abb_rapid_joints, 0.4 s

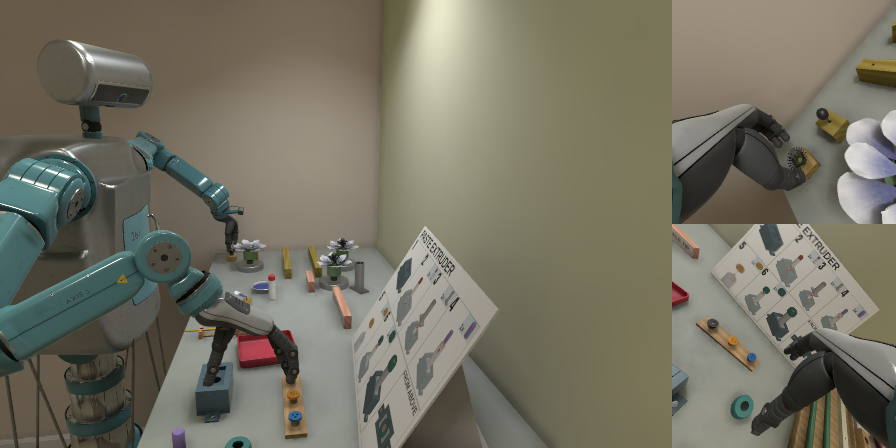R joints -15 56 30 130 55 -78 19, 381 -420 992, 0 0 -100, 100 0 0, 96, tips 15 -12 123, 21 106 124, 4 106 125. L joints 53 103 -82 123 -140 71 -60, 287 572 925, 0 0 -100, -20 -98 0, 49, tips 15 -15 124, 21 -78 125, 4 -79 125. Torso joints 344. Base. Camera 408 -1007 1356, 17 96 -22, 99 -17 1
T_ROB_R: MoveAbsJ [-15.4,56.2,30.0,129.6,55.4,-77.9,18.7], vmax, fine, tool0;
T_ROB_R: g_MoveTo 96.0;
T_ROB_R: Set_thumb [15.0,-12.0,123.1];
T_ROB_R: Set_index [21.2,105.6,124.3];
T_ROB_R: Set_middle [4.0,106.3,125.3];
T_ROB_L: MoveAbsJ [53.5,103.1,-81.6,122.9,-139.5,71.5,-60.5], vmax, fine, tool0;
T_ROB_L: g_MoveTo 49.0;
T_ROB_L: Set_thumb [14.9,-14.5,124.3];
T_ROB_L: Set_index [21.5,-78.4,125.2];
T_ROB_L: Set_middle [4.1,-78.8,125.3];
Set_torso [343.9];
Set_base [0.0,0.0,0.0];

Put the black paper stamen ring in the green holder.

T_ROB_L: MoveAbsJ [52.1,100.8,-83.1,120.8,-141.7,70.3,-58.0], vmax, fine, tool0;
T_ROB_L: g_MoveTo 49.1;
T_ROB_L: Set_thumb [15.1,-14.8,124.1];
T_ROB_L: Set_index [21.4,-78.7,125.6];
T_ROB_L: Set_middle [3.7,-78.6,125.1];
